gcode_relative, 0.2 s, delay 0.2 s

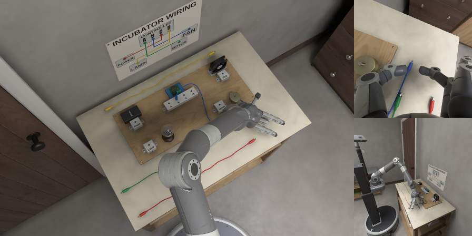R 454 -559 54, 1 -62 -78, -97 -18 13, 26, tips 0 -26 157, 30 119 162, 0 24 160, -30 122 159. Base. Camera 225 46 1453, 28 -20 -94, -60 -80 0

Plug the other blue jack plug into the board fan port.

G91 G1 X1.0 Y-1.0 Z-15.9 A0.1 B-0.1 C-3.6 S26.8
